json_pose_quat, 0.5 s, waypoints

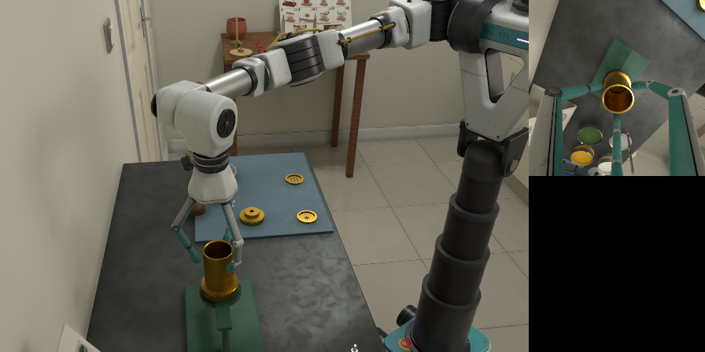R 718 -108 190, -1 0 -100, -89 45 0, 64, tips 0 -38 199, 34 19 199, -33 19 199. Base. Camera 1084 532 831, -51 -68 -53, -80 60 0
{"arm": {"position": [0.718, -0.108, 0.190], "rotation": [0.003, 0.526, -0.851, -0.001], "gripper": 0.064, "thumb": [0.000, -0.038, 0.199], "index": [0.034, 0.019, 0.199], "middle": [-0.033, 0.019, 0.199]}, "base": [0.000, 0.000, 0.000]}

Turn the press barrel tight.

{"arm": {"position": [0.716, -0.106, 0.190], "rotation": [0.000, 0.933, -0.360, 0.001], "thumb": [0.000, -0.039, 0.199], "index": [0.033, 0.019, 0.199]}}
